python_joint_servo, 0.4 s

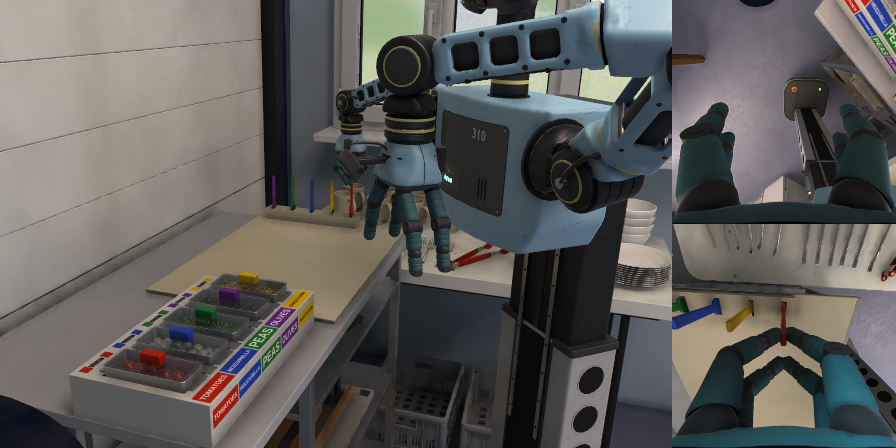R joints 63 126 -101 62 -59 70 -34, 15 -758 157, 0 0 -100, -80 60 0, 0, tips 18 -8 130, 19 7 131, -19 4 130, -19 -5 130. L joints -11 131 33 126 -48 79 -42, 346 220 338, 0 0 -100, 0 -100 0, 112, tips 19 66 131, 19 -66 131, -19 -66 131, -19 66 131. Torso joints 785. Base. Camera 703 899 619, -34 -88 -32, -93 36 1
right.servo_j([1.102, 2.196, -1.771, 1.082, -1.030, 1.213, -0.601])
right.gripper.move(0.000)
right.move_thumb(0.018, -0.008, 0.130)
right.move_index(0.019, 0.007, 0.131)
right.move_middle(-0.019, 0.004, 0.130)
right.move_ring(-0.019, -0.005, 0.130)
left.servo_j([-0.190, 2.283, 0.572, 2.208, -0.832, 1.384, -0.727])
left.gripper.move(0.112)
left.move_thumb(0.019, 0.066, 0.131)
left.move_index(0.019, -0.066, 0.131)
left.move_middle(-0.019, -0.066, 0.131)
left.move_ring(-0.019, 0.066, 0.131)
torso.move(0.785)
base.move(0.000, 0.000, 0.000)

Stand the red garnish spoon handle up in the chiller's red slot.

right.servo_j([1.058, 2.223, -1.697, 1.086, -1.026, 1.265, -0.604])
right.move_thumb(0.018, 0.022, 0.110)
right.move_index(0.019, -0.036, 0.091)
right.move_middle(-0.019, -0.036, 0.093)
right.move_ring(-0.019, 0.034, 0.094)
left.servo_j([-0.190, 2.284, 0.573, 2.208, -0.831, 1.384, -0.726])
